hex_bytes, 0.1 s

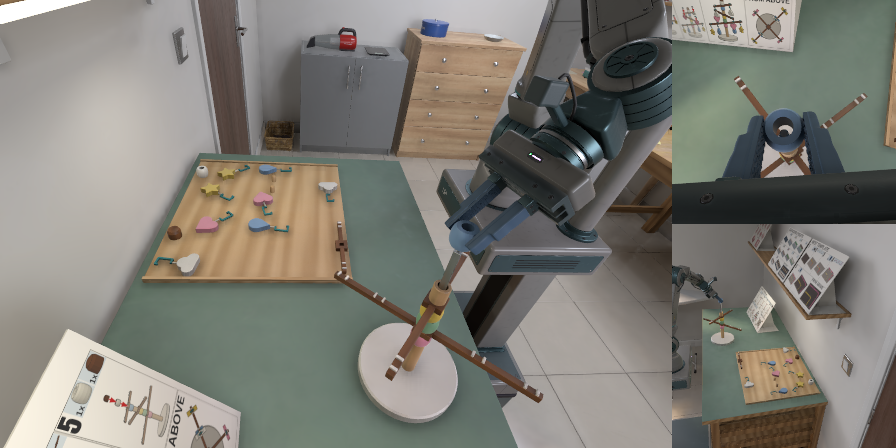R 180 253 303, -62 75 -24, -36 1 93, 30. Base. Camera 597, 5 64 77, 100 -8 0

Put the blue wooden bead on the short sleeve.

7F0801816800800800FF3800800800
